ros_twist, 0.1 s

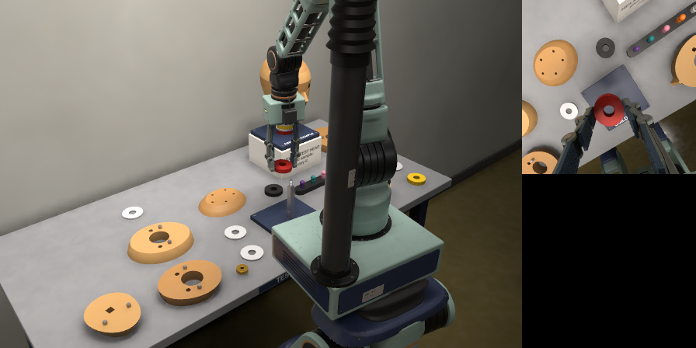R 377 -33 179, 1 1 -100, -17 -98 -1, 50. Base. Camera -663 608 851, 76 -42 -50, -49 -87 -1

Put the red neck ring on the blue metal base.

twist: {linear: {x: -0.090, y: -0.007, z: -0.061}, angular: {x: 0.00, y: 0.00, z: 0.00}}
gripper: {position: 0.045}
cmd_vel: {linear: {x: 0.000, y: 0.000}, angular: {z: 0.00}}
